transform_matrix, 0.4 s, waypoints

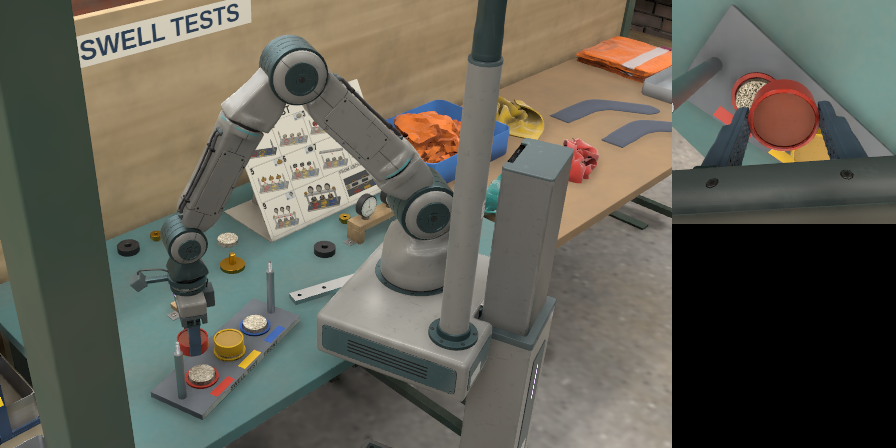R 373 330 930, 0 -1 -100, 72 -70 1, 58. Base. Camera -439 1325 1967, 39 -76 -53, -88 -47 2
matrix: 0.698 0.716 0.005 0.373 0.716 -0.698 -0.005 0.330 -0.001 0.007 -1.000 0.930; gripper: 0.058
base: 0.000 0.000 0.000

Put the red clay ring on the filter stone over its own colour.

matrix: 0.663 0.748 0.002 0.345 0.748 -0.663 0.000 0.346 0.001 0.002 -1.000 0.915; gripper: 0.046
